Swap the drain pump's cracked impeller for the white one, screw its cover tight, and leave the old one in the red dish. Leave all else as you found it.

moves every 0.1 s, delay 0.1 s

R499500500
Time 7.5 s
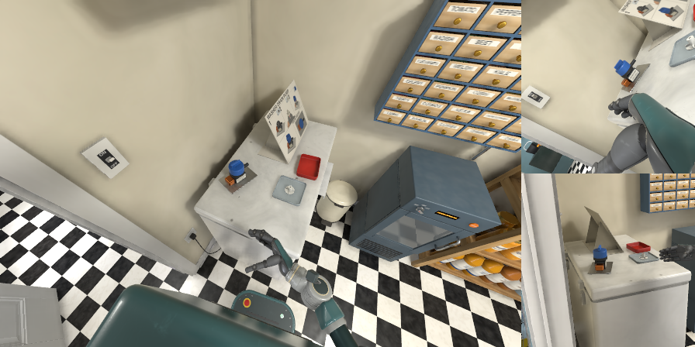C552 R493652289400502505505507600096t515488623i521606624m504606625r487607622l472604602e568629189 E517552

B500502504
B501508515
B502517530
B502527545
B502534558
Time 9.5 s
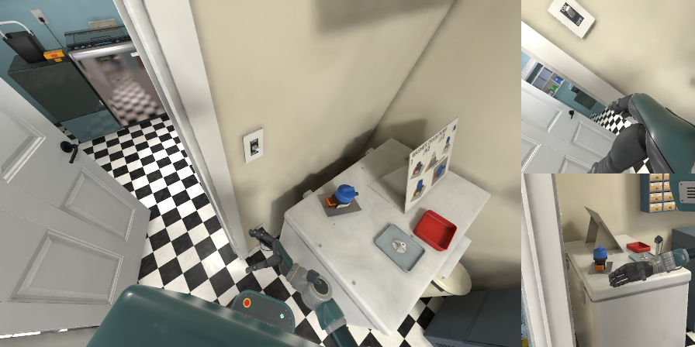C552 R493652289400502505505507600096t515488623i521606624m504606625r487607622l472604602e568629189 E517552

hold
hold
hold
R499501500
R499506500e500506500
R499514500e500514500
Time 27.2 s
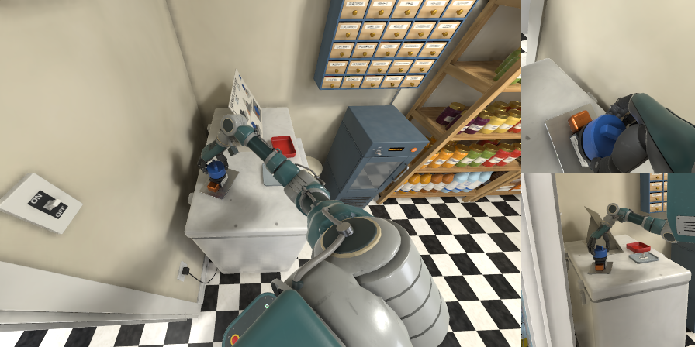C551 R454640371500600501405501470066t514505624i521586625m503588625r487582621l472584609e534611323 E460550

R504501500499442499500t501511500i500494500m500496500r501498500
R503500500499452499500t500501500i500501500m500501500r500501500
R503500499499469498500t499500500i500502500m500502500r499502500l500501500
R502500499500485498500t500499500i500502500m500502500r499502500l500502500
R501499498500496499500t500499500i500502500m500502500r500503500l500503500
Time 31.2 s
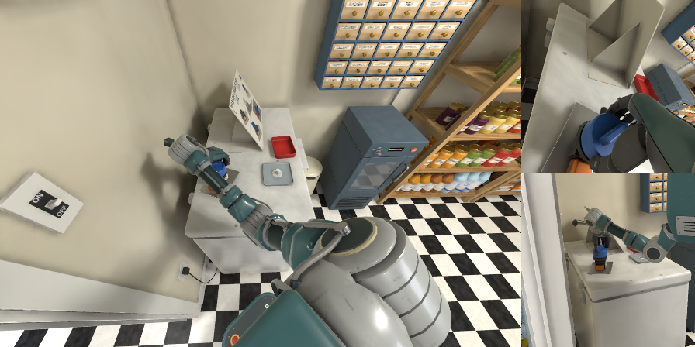C551 R453640373500600500538500593066t516506625i522588625m504589625r487583622l472584609e501624301 E460550

R500501494500436500500t498523498e564503517
R501501494499436500500
R501501494499436500500
R502501494499437500500
R503502494499437500500
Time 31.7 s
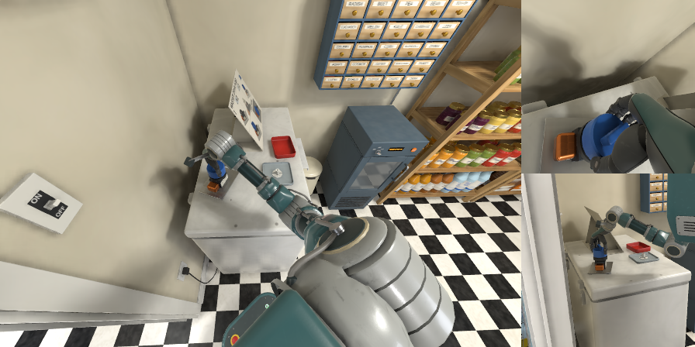C551 R453639371501600501434500575066t514506624i521588625m503589625r487583622l472583609e530624309 E460550

R504502495499437500500e513476526
R504501496499437500500e497474527
R504502497498437499500e481472528
R504501498498437499500e469468528
R504501499499436499500
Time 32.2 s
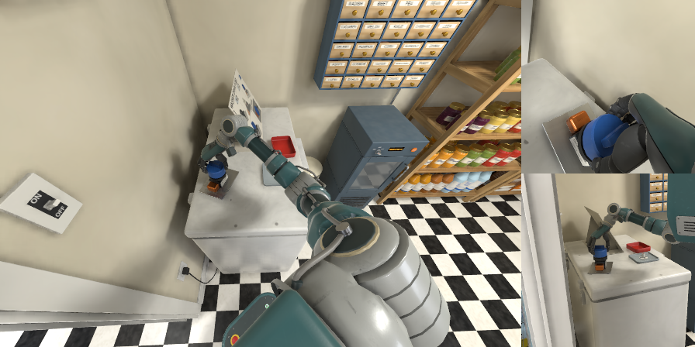C551 R454639371501600501406501465066t512506624i521587625m503589625r486583622l472583609e531609325 E460550

R503501499499440499500t501514500i500492500m501494500r501497500
R503501499499449499500t500503500i500499500m500499500r500499500
R503500499499463499500t499500500i500501500m500501500r500502500l500501500
R502500499499480499500t499500500i500503500m500503500r500503500l500502500
Rt500499500i500503500m500503500r500503500l500503500
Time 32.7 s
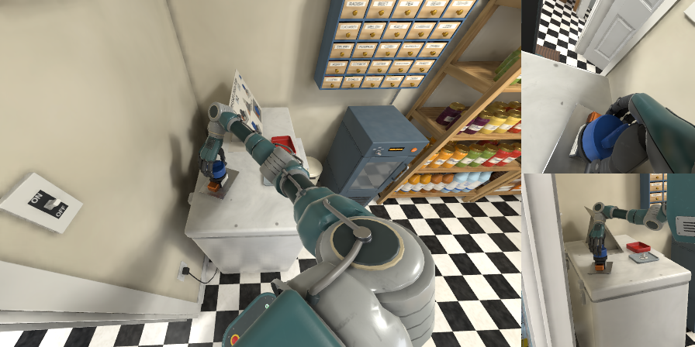C551 R455639371500600500454500411070t512503624i521587625m503589625r486584622l472584609e516595332 E460550

Rt500499500i500503500m500503500r500503500
Rt501494500i500508500m500507500r500510500l500509498
Rt502493500i500508500r501512500l500512496
Rr501510500
R500499498t502498500m501502500
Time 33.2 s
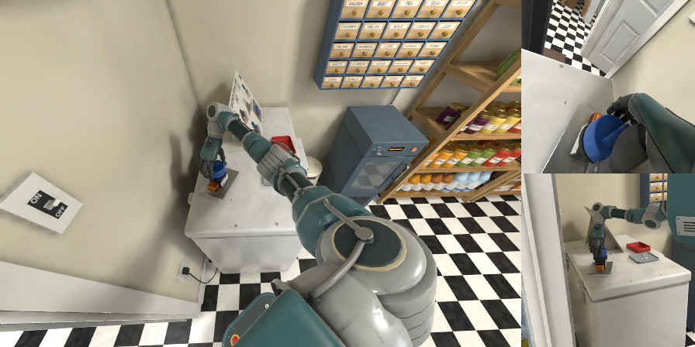C551 R455639371500600500457500410086t514496624i521597625m503597625r487597622l472596606e513594333 E460550

R500499498501507500500l500502499
R500500497501520500500l500501500
R500500496501536500500
R499500496500550500500
R498500496500559501500
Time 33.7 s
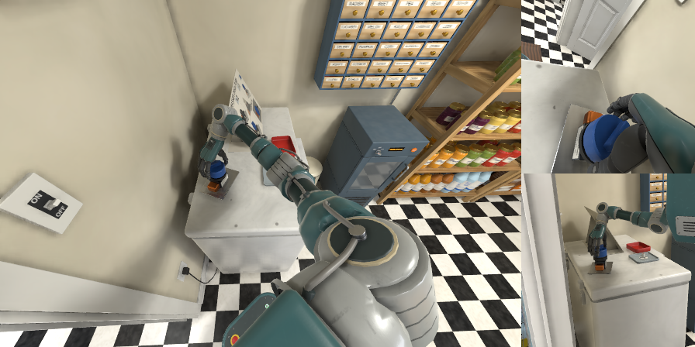C551 R455640371501600501422501438087t515496624i521598625m504598625r487598622l472599605e525603329 E460550

R497500497501563501500
R497499497501563501500
R496499498501563501500e519527474
R496499499501563501500e503526473
R496499500501563501500e487524474
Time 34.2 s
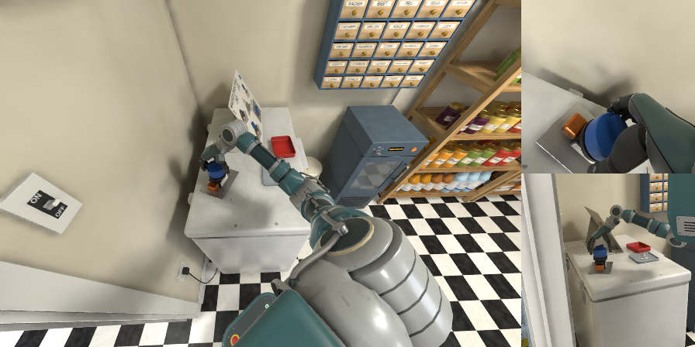C551 R453640370501600500409501542087t515496624i521598625m504598625r487598622l472599605e537618316 E460550

R496499501501563500500
R497499501501563500500
R498499502501563500500
R499499502501563499500
R499499502501563499500
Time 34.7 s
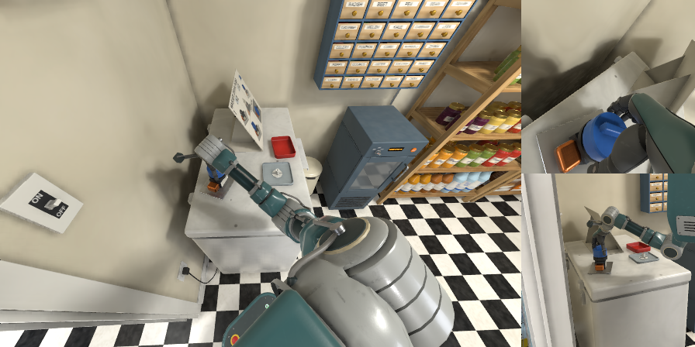C551 R453640372499600499485500599087t515496624i521598625m504598625r487598622l472599605e524625308 E460550

R499498501501563499500
R501498501501561499500e443479500
R501498501500557499500e444474499
R502497501500554499500t500504500i500496500m500497500r500498500l500498501e436470489
R501498499500547499500t500509500i500491500m500491500r500493500l500493503e436466484
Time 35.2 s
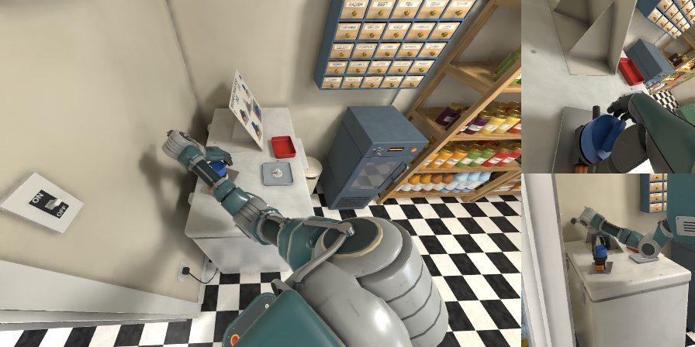C551 R454639374498600501584501554085t515497624i521597625m504598625r487598622l472598606e490616303 E460550

R500499496499538498500t500512500i500487500m500488500r500489500l501490504e448463490
R499500496500523498500t500512500i500487500m500488500r500489500l501489503e471474497
R500499497500507499500t501498500i500487500m500488500r500489500l500489501
R500499498500487499500t501504500i500497500m500499500r500494500l500496500e510511499
R498499498500470500500t501516500i500494500m500499499e528526501
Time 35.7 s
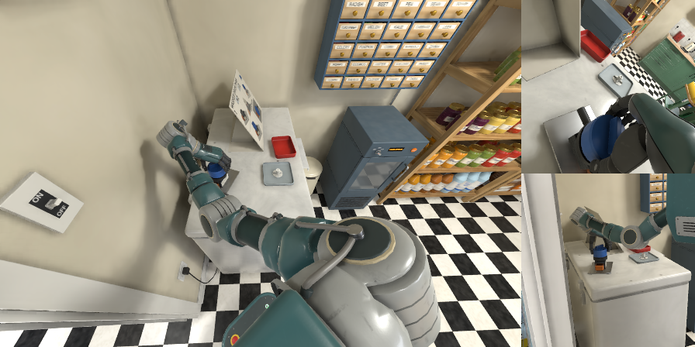C551 R455639373500600501597500523069t515501624i521585625m504586626r488583622l473583610e476607300 E460550

R496499497500454500500t501528499i500492500m500499499e550535507
R497500495500443499500t501528498i500489499m500495499e560536507
R498500495499437499500i499486499m500492499r500496499l500499500e560532503
R499500495499436499500t500524498i499485499e559524504
R499500495500436499500t499523498e565514513
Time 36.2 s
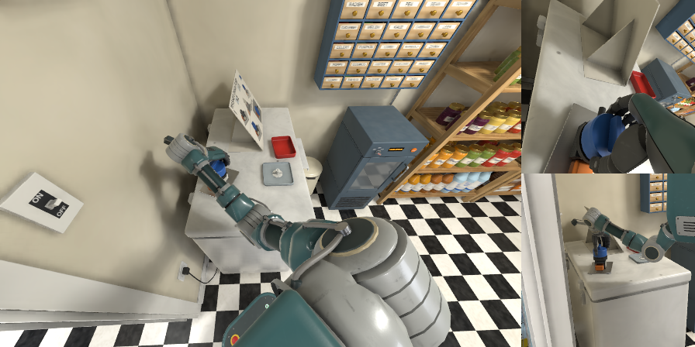C551 R453639373500600500544500590066t516506624i521587625m504588625r487582622l473584609e499623301 E460550

R499501494500436499500e565506517
R500501493499436499500
R501501493499436500500t498523498r501496500
R502501494499437500500
R503501494499437500500
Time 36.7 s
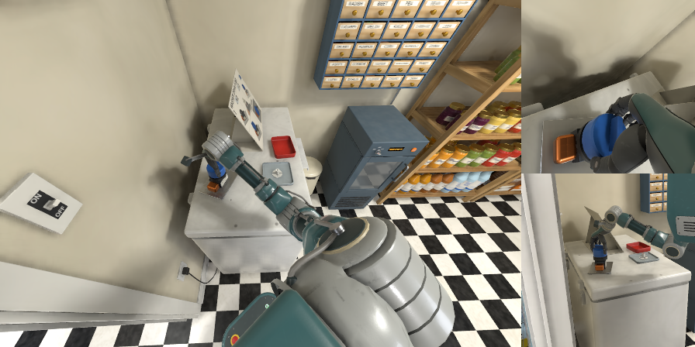C551 R453639371501600501439500579066t514507624i521588625m503589625r487583622l473583609e528625308 E460550

R504501495499437500500
R504501496498437500500e503474527
R504501497498437499500e486472527
R504501498499436499500e472469528
R504501499499436499500
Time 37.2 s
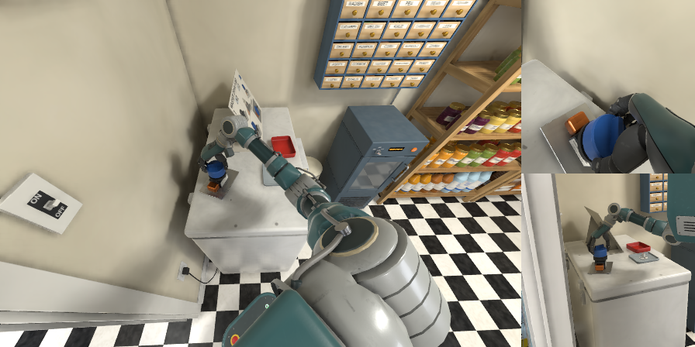C551 R454639371501600501402501482066t512506624i521587625m503589625r487583622l473583609e534613321 E460550

R503501499499438499500t502518499i500489500m501493500r501497500
R503501499499447499500t501506500i500497500m500498500r500499500
R503500499499458499500t499500500i500501500m500501500r500501500
R502500499499475499500t499500500i500502500m500502500r500502500l500502500
Rt499500500i500503500m500503500r500503500l500503500
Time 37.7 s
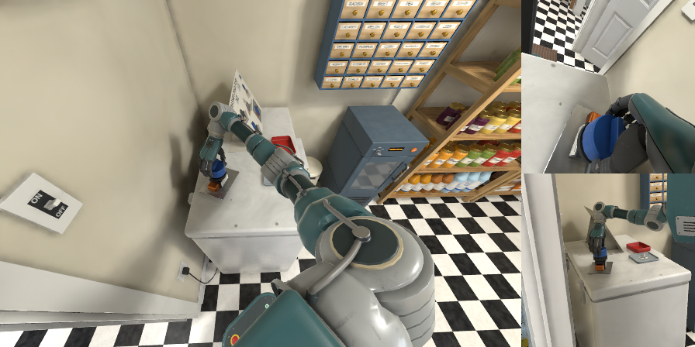C551 R455639371500600500455500411070t512503624i521588625m503589625r487584622l473584609e514594332 E460550

Rt500499500i500503500m500503500r500503500l500503500
Rt500495500i500506500m500506500r500508500l500505499
Rt502492500i500509500m500508500r500512500l500511497
Rt502494500i500507500m500505500r501511500
R500499498t502497500l500507497
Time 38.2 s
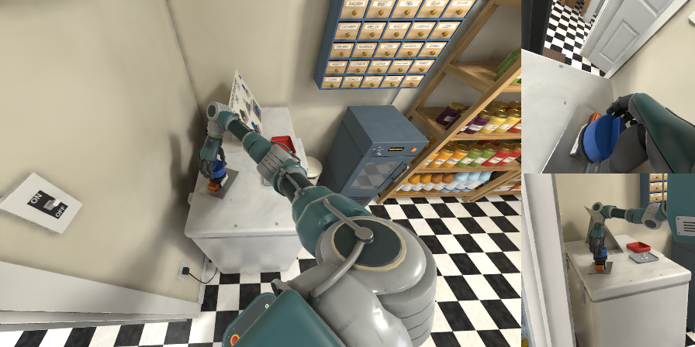C551 R455639371500600500456500410086t513496624i521597625m503598625r487596622l472596607e513594333 E460550

R500499498500503500500m501500500l500503499
R500499497501515500500
R500500497501529500500t501500500
R500500496500543500500
R498500496500553501500
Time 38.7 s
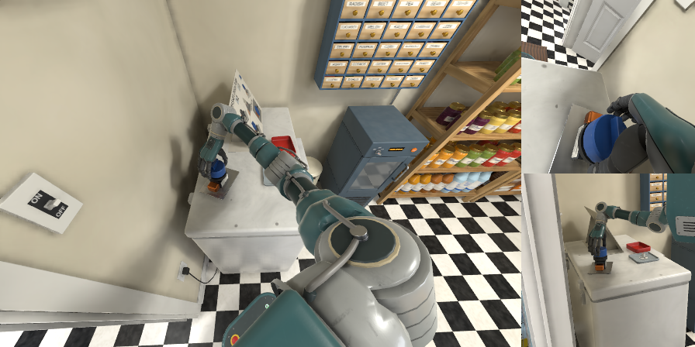C551 R455639371501600501434501425087t515496624i521598625m504598625r488598622l472598605e519599331 E460550

R497499496501557501500
R497499497501558501500
R497499498501558501500
R496500498500559501500e513525475
R496500499500559501500e499524475
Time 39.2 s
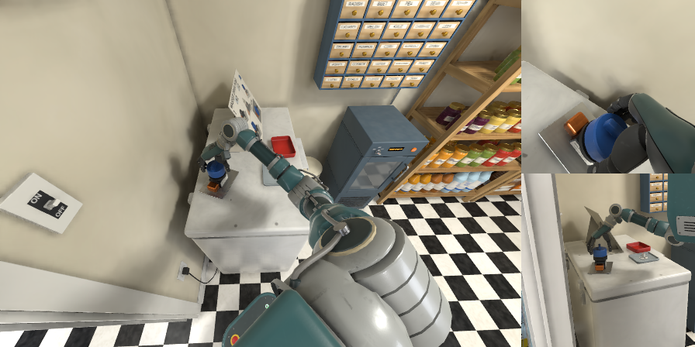C551 R454639370501600501401501515087t515496624i521598625m504598625r488598622l472598605e536614321 E460550

R496500499501558500500e485523476
R497499501501558500500
R497499501501558500500
R498499501501559500500
R498499501501559499500
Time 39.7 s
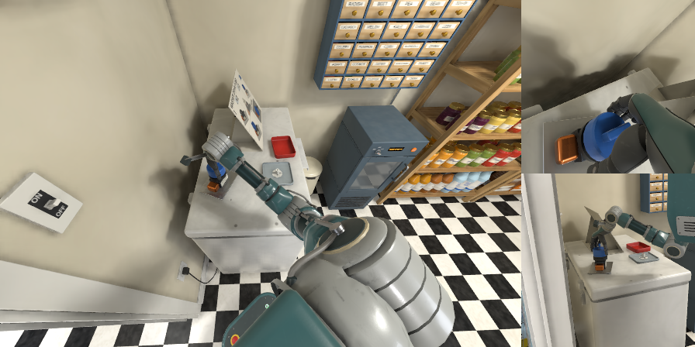C551 R453639372499600500471500596087t515496624i521598625m504598625r488598622l472598605e524626307 E460550

R499499501500559499500
R500499502500558499500
R501499501500558499500e446481499
R501499500500557499500t500505500i500496500m500496500r500497500l500498501
R501498500500549499500t500511500i500490500m500490500r500492500l500494503e448475496
